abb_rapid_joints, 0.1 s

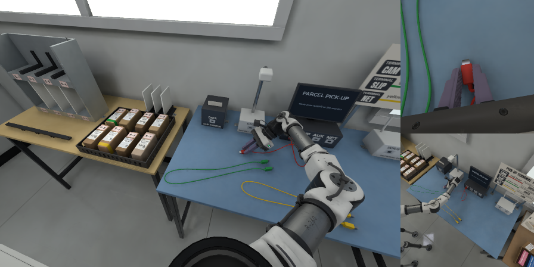R joints 45 81 -95 59 -55 89 -104, 806 -39 21, -27 59 -76, 91 42 1, 17. Torso joints 632. Base. Camera 248 24 627, 69 21 -69, 29 -96 0
MoveAbsJ [45.3,80.9,-95.4,59.2,-55.2,89.3,-104.0], vmax, fine, tool0;
g_MoveTo 17.4;
Set_torso [631.6];
Set_base [0.0,0.0,0.0];

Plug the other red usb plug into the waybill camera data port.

MoveAbsJ [44.6,79.8,-95.8,57.8,-55.7,89.0,-105.0], vmax, fine, tool0;
g_MoveTo 16.4;
Set_base [0.2,0.0,0.0];
